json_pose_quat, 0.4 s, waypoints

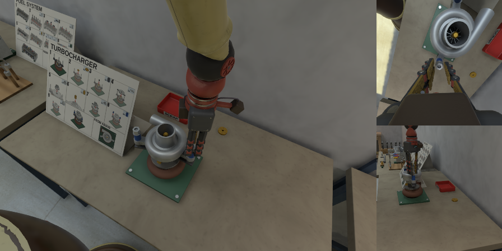R 415 -346 215, 0 0 -100, 100 6 0, 28. Base. Camera 115 -308 672, 63 -4 -78, 5 -99 9
{"arm": {"position": [0.415, -0.346, 0.215], "rotation": [0.000, -0.685, -0.728, 0.002], "gripper": 0.028}, "base": [0.000, 0.000, 0.000]}

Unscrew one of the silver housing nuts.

{"arm": {"rotation": [0.000, -0.925, -0.380, 0.002]}}
